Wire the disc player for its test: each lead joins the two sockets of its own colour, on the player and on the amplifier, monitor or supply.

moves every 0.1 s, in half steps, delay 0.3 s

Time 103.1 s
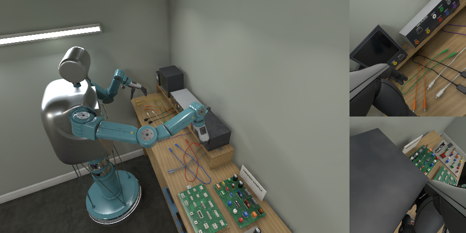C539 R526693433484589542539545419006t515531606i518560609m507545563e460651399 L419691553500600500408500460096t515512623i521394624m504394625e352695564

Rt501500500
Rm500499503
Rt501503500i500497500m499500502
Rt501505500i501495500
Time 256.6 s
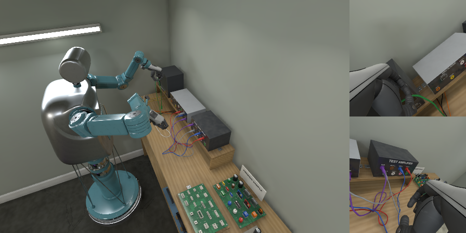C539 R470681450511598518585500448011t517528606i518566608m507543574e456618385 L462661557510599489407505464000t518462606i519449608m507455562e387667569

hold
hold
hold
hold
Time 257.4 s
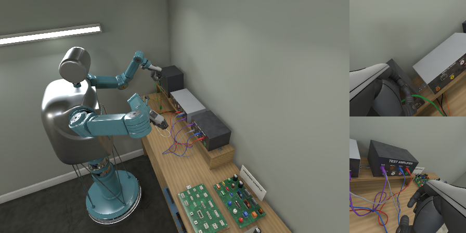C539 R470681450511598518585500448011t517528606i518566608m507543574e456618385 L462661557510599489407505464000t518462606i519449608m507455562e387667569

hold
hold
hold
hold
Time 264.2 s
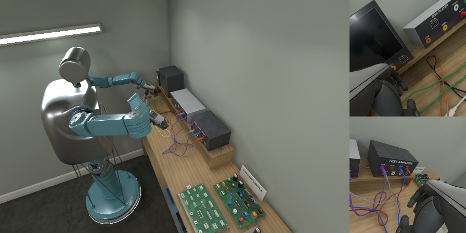C539 R470681450511598518585500447011t517528606i518566608m507543574e456618385 L444705569510599489407505464012t518472606i518434607m507456575e347674584

L511488466503494503500
L513478447504492506500
L510468436504490506500
L503456432504490506500
L497450432504490508500
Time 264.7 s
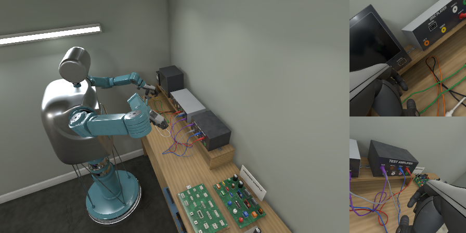C539 R470681450511598518585500447011t517528606i518566608m507543574e456618385 L446703564509599490408504462012t518472606i518434607m507456575e350675583

L489444437504492508500
L482444446504492506500
L478450457
L481460468e527478500
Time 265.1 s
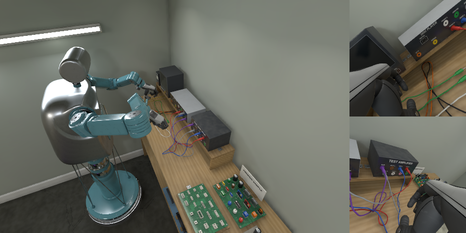C539 R470681450511598518585500447011t517528606i518566608m507543574e456618385 L446694550505600494410502455012t518472606i518434607m507456575e363676579

L489476484e513478506
hold
hold
L500500500
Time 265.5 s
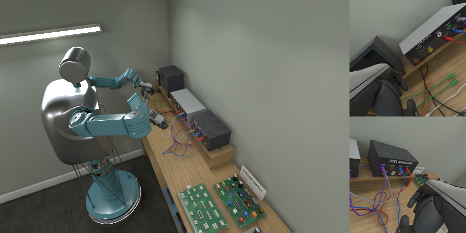C539 R470681450511598518585500447011t517528606i518566608m507543574e456618385 L442684542504600496412501453012t518472606i518434607m507456575e372673577

L500500500
B500498500
B501491500
B503482500
B505472500
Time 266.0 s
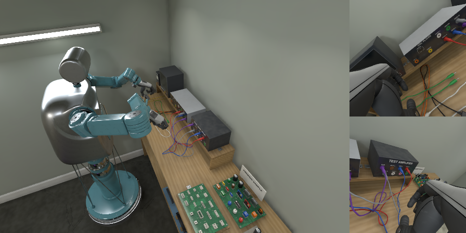C539 R470681450511598518585500447011t517528606i518566608m507543574e456618385 L441684542503600496412501453012t518472606i518434607m507456575e372672577

B506462500
B506454499
B507448499
B509443499
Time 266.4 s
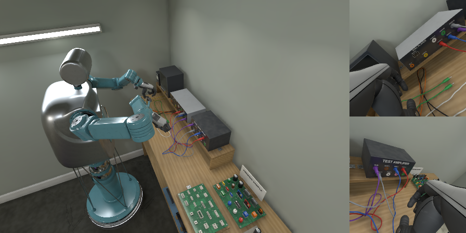C539 R475681442511598518585500447011t517528606i518566608m507543574e460618379 L446684535503600495412501453012t518472606i518434607m507456575e376672571

B510438500
B510434500
B509433500
B509433499
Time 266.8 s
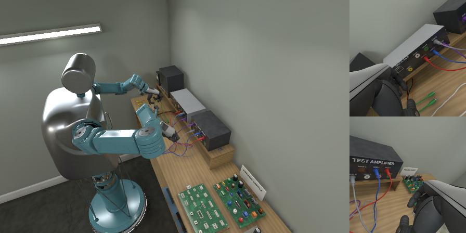C539 R487681421511598518585500447011t517528606i518566608m507543574e472618360 L459684514503600495412501453012t518472606i518434607m507456575e388672552

B510434499
B510436499
B509440500
B508445500
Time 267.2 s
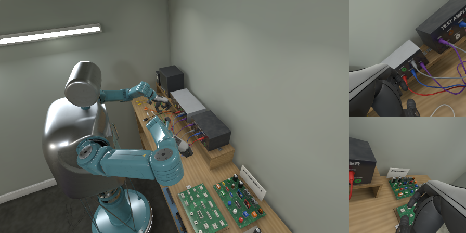C539 R502681396511598518585500447011t517528606i518566608m507543574e487618335 L474684488503600496412501453012t518472606i518434607m507456575e403672527

B507452500
B506460499
B505468499
B503477500
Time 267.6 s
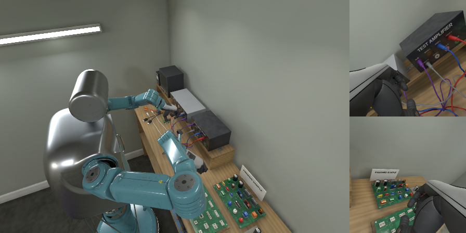C539 R516681373511598518585500447011t517528606i518566608m507543574e501618312 L488684466503600496411501453012t518472606i518434607m507456575e417672504

B502486500
hold
hold
hold
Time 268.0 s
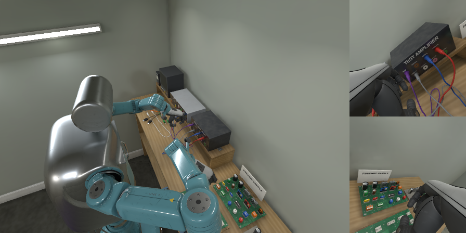C539 R523682362511598518585500447011t517528606i518566608m507543574e508618299 L495684455503600496411501454012t518472606i518434607m507456575e425672491

hold
hold
hold
hold
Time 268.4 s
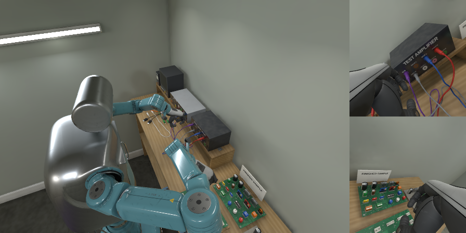C539 R523681362511598518585500447011t517528606i518566608m507543574e509618298 L495684455503600495411501454012t518472606i518434607m507456575e426672490

R509500480 L499500504
R518500458 L495500509
R524500439 L488504523498502499500
R527500431 L477512543496502499500
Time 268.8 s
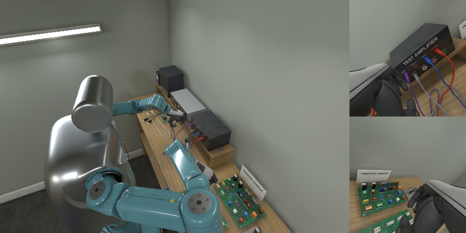C539 R523681362511598518585500447011t517528606i518566608m507543574e509618298 L495684455503600495411501454012t518472606i518434607m507456575e426672490

R527500435 L464528572494502498500
R521500448 L451540600493502496500
R512500470 L436554624493502496500
L428566643492502498500
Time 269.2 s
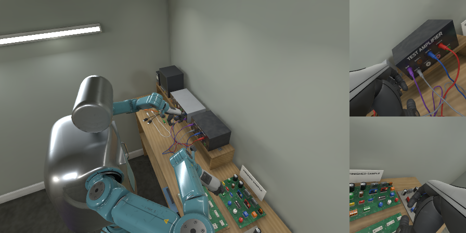C539 R528681349511598518585500447011t517528606i518566608m507543574e504621284 L492685461504600494411500455012t518472606i518434607m507456575e420672493

L423578652492504498500e343404524
L426584650493504496500e379384515
L433584634493504496500
L446580615495502496500
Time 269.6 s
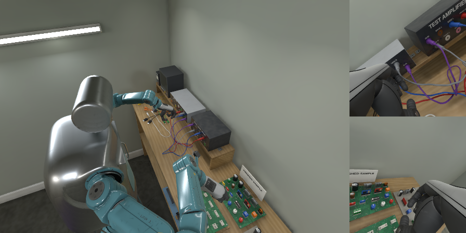C539 R530681344511598518585500447011t517528606i518566608m507543574e499623276 L479698488505599488410500456012t518472606i518434607m507456575e388665502

L459574588495502496500
L472566560
L483552532497502497500
L491540514
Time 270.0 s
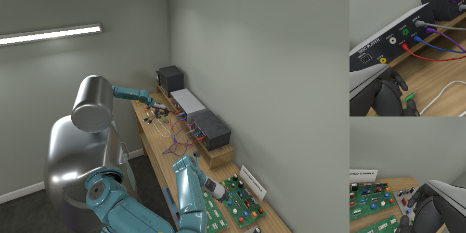C539 R530682344511598518585500447011t517528606i518566608m507543574e499623277 L466715514507598483409500459012t518472606i518434607m507456575e371647504

L496522505
L499508502
hold
hold
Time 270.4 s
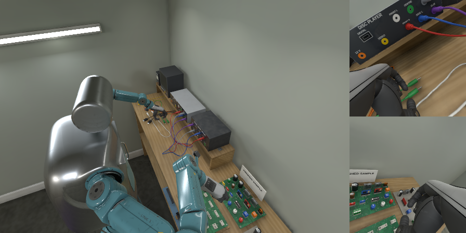C539 R530681344511598518585500447011t517528606i518566608m507543574e499623277 L462725521509598481408500460012t518472606i518434607m507456575e371651503

L518514508500498500500t500498500i500502501
L531528514t500497499i500502500m500500499
L528536511t501491497i501508497m500500497
L513530504t500498499i500503499m499500500
L504522501t500493497i501507497m500500498
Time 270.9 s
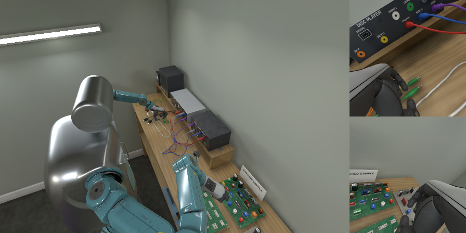C539 R530681344511598518585500447011t517528606i518566608m507543574e499623277 L463726521509598481409500459011t518472606i518434607m507456575e372655503

L500516500t500501502i500500502m500500502
Lt500499502i500503502m500500501
Lt500501501i500500501
Lt501490495i502509496m500500498
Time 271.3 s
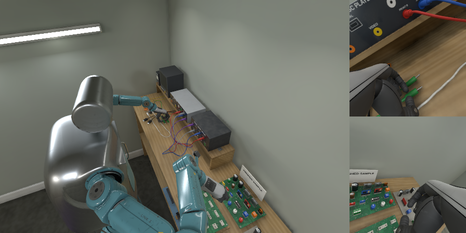C539 R530681344511598518585500447011t517528606i518566608m507543574e499623277 L467732523509598481409500459003t518466605i518440606m506456573e376663501

Lt502482490i503516491m500500497
L497510497t502481489i503517490m500500497
Lt502481488i503517490m500500497
Lt502480487i503518489m500500497
